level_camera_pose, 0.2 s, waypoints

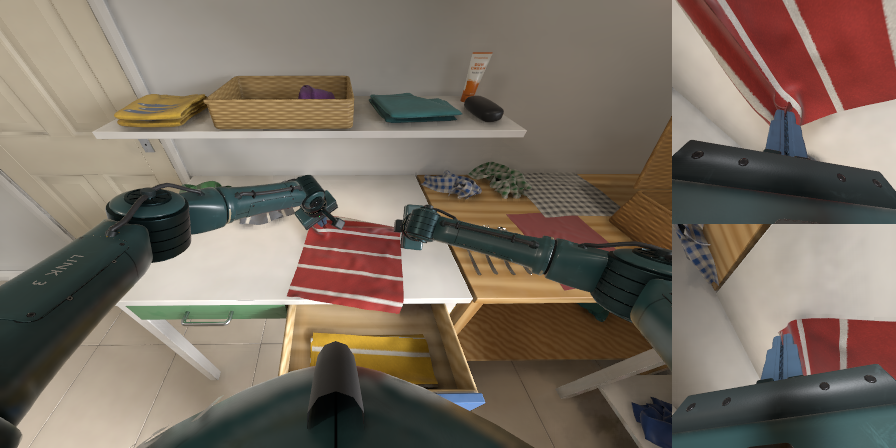R 208 492 506, 12 72 68, -11 69 -71, 2. L -44 504 552, 10 88 47, -80 35 -49, 2. Base. Head 0 43. Camera 1404, 0 68 73, 100 0 0
R552623377512572568489569429002 L489626388510588547420535451002 B500500500 E500500

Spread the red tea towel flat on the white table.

R552625373513571569489570430000 L488627385507590543412526459000 E501499
